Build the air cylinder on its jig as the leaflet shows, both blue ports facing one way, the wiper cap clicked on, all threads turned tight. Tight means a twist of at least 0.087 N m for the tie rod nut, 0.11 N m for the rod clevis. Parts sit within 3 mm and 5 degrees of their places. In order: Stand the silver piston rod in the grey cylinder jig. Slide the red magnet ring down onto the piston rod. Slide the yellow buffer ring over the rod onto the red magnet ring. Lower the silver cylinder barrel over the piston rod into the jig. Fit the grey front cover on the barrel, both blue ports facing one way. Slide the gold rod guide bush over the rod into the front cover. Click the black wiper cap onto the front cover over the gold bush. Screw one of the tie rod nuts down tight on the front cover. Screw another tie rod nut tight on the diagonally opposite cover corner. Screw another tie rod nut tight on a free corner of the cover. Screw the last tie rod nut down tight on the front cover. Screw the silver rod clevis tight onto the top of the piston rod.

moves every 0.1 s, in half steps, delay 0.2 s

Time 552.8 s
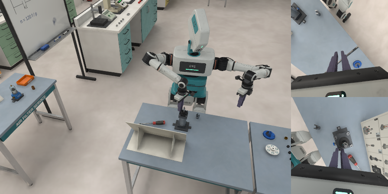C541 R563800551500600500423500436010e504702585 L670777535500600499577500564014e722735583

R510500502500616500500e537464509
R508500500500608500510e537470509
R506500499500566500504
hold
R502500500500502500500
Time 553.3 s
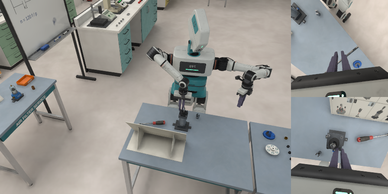C541 R565800551500600500406500534010e512693587 L670777535500600499577500564014e722735583

hold
hold
hold
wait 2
R494500501500450500500
R489500502500400500500
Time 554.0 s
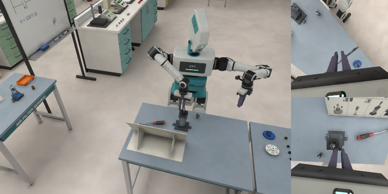C541 R566800551500600500407500538014e513693588 L670777535500600499577500564014e722735583

R490500500500386500500
R492500498500386500500e471530491
R493500496500384500500e475528492
R493500494500384500500e477530493
R494500492500384500500e479532493
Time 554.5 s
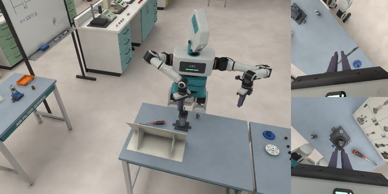C541 R563800551500600500415500448014e506700586 L670777535500600499577500564014e722735583

R496500493500392500486e485528493
R497500495500434500500
R500500498500486500500
R501500502500546500500
R504500507500594500500
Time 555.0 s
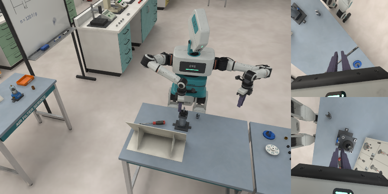C541 R562800550500600500482500402009e501707584 L670777535500600499577500564014e722735583

R506500508500614500500e523468507
R507500506500616500500e527466508
R507502504500616500500e527468506
R508502502500616500500e531468507
R508502500500616500500e536468506
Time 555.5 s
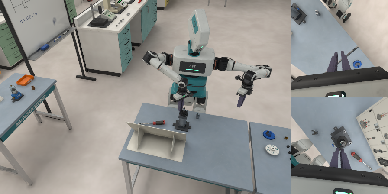C541 R563800551500600500411500455009e505701586 L670777535500600499577500564014e722735583

R507502497500608500510
R503500497500566500505
R499500498500514502500
R496500499500454500500
R493500503500406500500
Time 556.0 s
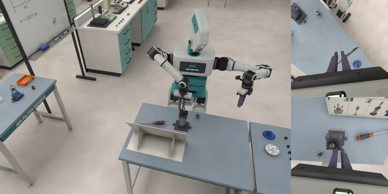C541 R565800551500600500407500537019e512693587 L670777535500600499577500564014e722735583

R490500500500386500500
R490500498500384500500e471532493
R493500496500384500500e477528495
R495500495500384500500e477530493
R496500493500384500500
